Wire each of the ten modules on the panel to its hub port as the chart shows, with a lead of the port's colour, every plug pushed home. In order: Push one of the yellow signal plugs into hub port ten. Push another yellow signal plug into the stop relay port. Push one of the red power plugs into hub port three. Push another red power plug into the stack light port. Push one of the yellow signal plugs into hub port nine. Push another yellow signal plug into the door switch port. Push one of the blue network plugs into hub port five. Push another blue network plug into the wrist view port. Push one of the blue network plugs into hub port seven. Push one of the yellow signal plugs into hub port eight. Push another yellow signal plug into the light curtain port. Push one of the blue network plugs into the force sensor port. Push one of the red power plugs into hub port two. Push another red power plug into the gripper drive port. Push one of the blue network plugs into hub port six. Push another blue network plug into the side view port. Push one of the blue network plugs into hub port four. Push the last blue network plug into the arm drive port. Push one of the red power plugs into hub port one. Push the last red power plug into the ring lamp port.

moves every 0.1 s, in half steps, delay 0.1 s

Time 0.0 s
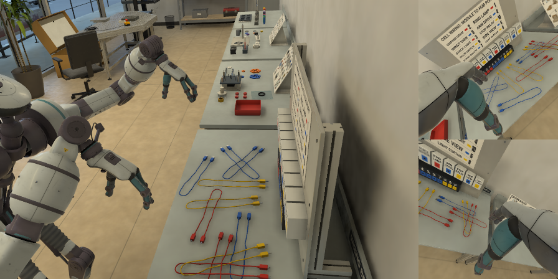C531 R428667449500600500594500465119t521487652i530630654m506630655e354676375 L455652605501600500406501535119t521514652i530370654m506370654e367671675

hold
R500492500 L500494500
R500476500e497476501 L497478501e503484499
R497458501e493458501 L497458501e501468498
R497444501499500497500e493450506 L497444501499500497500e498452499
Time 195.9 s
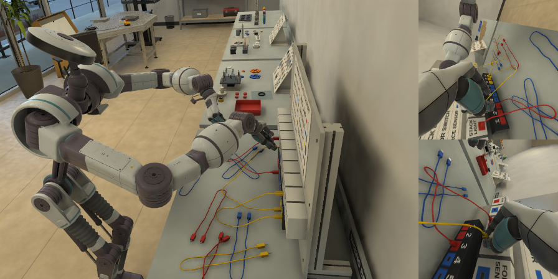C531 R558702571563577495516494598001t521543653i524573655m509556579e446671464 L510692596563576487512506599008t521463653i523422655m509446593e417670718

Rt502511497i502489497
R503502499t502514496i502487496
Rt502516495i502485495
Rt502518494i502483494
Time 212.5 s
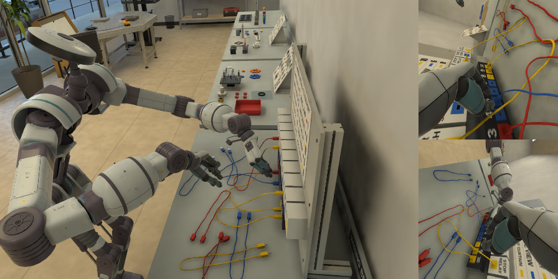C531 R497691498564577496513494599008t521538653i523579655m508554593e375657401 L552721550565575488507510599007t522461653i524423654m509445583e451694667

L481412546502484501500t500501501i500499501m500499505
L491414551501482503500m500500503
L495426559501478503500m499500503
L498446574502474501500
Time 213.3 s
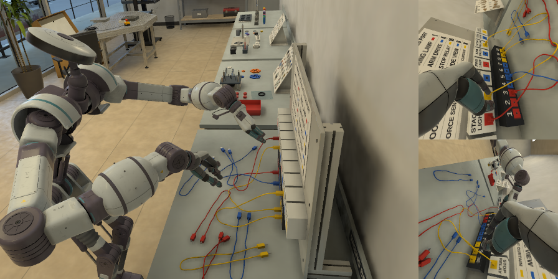C531 R497691498564577496513494599008t521538653i523579655m508554593e375657401 L547696581564576512472508596009t521463654i524422655m509445592e444685686

L496518597502464501500e463500543
L498528593502466501500i500499500e462502540
L498546589502466501500e463510534
L499558585502468501500
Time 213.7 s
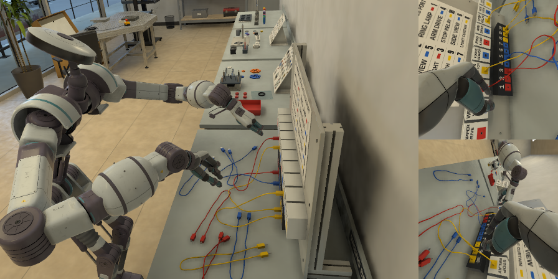C531 R497691498564577496513494599008t521538653i523579655m508554593e375657401 L546701602558576528448508585009t521463654i524421655m508446593e436685696

L500566583502470501500
L498568582502470501500
L498570582502470501500
L498570578502472501500
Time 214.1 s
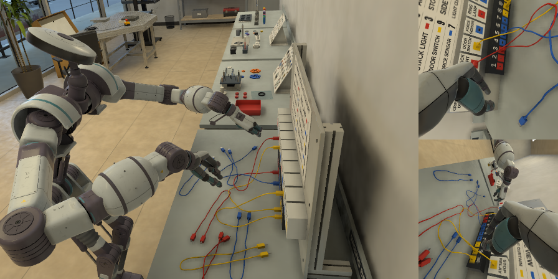C531 R497691498564577496513494599008t521538653i523579655m508554593e375657401 L545715621550576541430507571009t521463654i524421655m508446593e428689702

L498564567502476501500
L500556555502480501500
L501544538502486501500
L500530520
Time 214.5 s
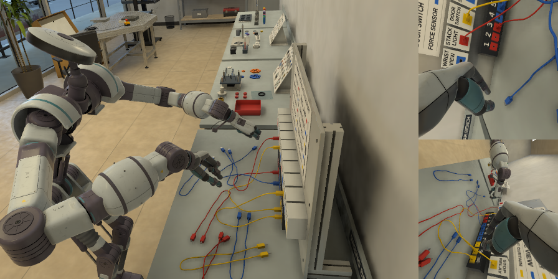C531 R497691498564577496513494599008t521538653i523579655m508554593e375657401 L545728635542577549419506559009t521463654i524421655m508446593e421694704

L499514506501498498500
L499506502
hold
hold
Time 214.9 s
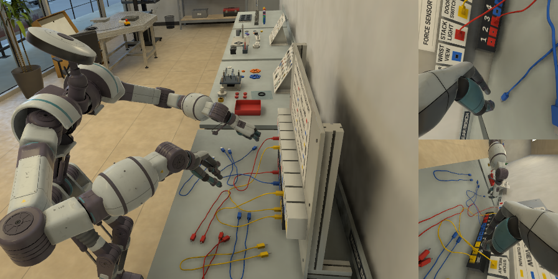C531 R497691498564577496513494599008t521538653i523579655m508554593e375657401 L545731637541576550418507557009t521463654i524421655m508446593e420695704

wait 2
L501508498
L501520498499502502500
L501536498499506502500e497502501
L499544497500506500500e495504502
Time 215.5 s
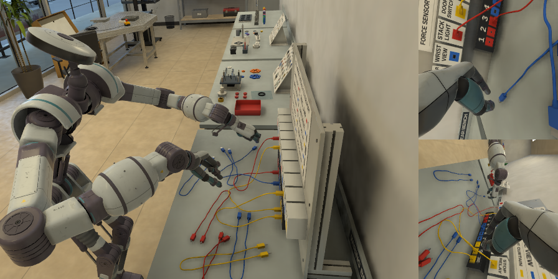C531 R497691498564577496513494599008t521538653i523579655m508554593e375657401 L545734636541577549419506558009t521463654i524421655m508446593e420696704

L500544496500504500500
L500540496500504500500
L501528498
L498516499
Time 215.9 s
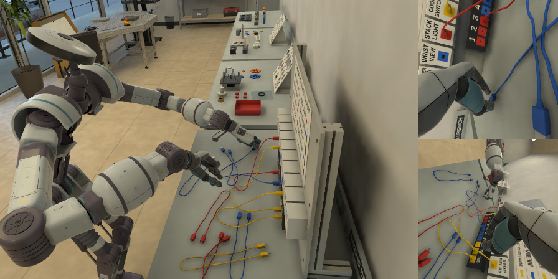C531 R497691498564577496513494599008t521538653i523579655m508554593e375658401 L545743635543577548421506561009t521463654i524421655m508446593e419698704

L500504500
hold
hold
L500502500t501497500i500503500
Lt500494500i500506500
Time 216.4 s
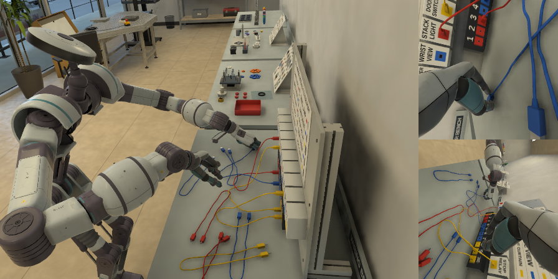C531 R497691498564577496513494599008t521538653i523579655m508554593e375658401 L545744635543577548421506561009t521462654i524421655m508446593e418698704

Lt501494500i501506500
Lt501494500i501507500
Lt501495499i501505499
Lt502487496i502513496m500500497
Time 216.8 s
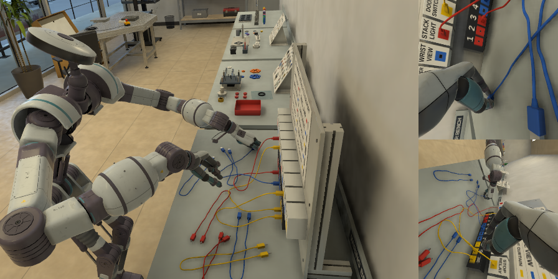C531 R497691498564577496513494599008t521538653i523579655m508554593e375658401 L545744635543577548421506561002t521458654i524426656m508446593e418698704

Lt503479493i503520492m500501496
Lt503479493i504521492m500500496
Lt502482494i503519493m500500496
Lt502485494i502516494m500500496
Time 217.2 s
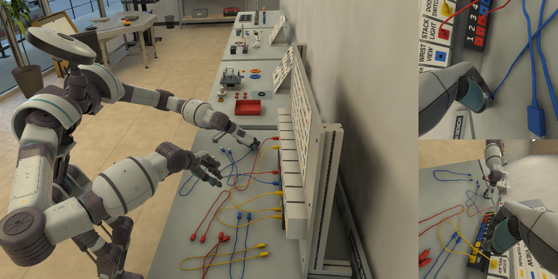C531 R497691498564577496513494599008t521538653i523579655m508554593e375658401 L545744635543576548421506561000t520456653i525427655m508446589e418698704

Lt503483494i502518493m500500496
Lt503488496i502511496m500500496
Lt503490497i502509497m500500496
Lm500500496
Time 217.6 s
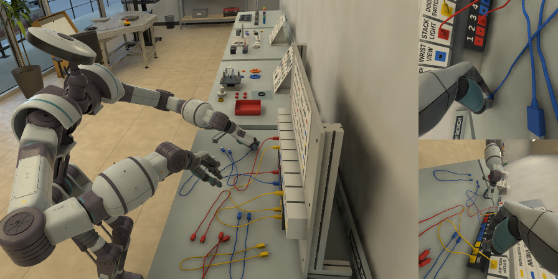C531 R497691498564577496513494599008t521538653i523579655m508554593e375658401 L545744635543577548421506561000t520457653i524427655m508446583e418698704

L500494500m500500497
L500486500i501510497m500499498
L502468496500504500500m500498498
L501452492500512500500
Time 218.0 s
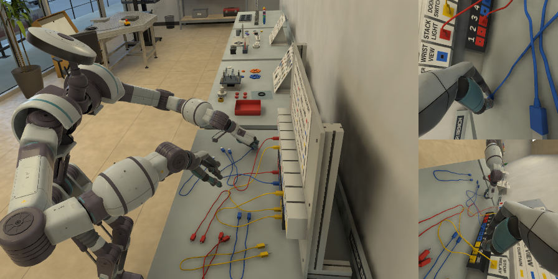C531 R497691498564577496513494599008t521538653i523579655m508554593e375658401 L545742635543576548421506561001t521457653i524427655m508445580e418698704

L504436486500522500500
L503428477499530502500t503489497i502511496
L506424472499538502500t503486496i502514495
L508428467499546502500t503484495i503516494
